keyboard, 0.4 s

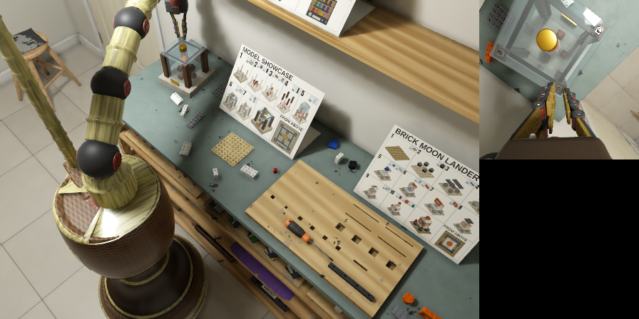R -274 1110 1510, 0 100 0, -100 0 0, 15. Base. Camera 1298, -1 81 59, 100 1 0

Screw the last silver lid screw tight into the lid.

> a3 r4 s1 q31
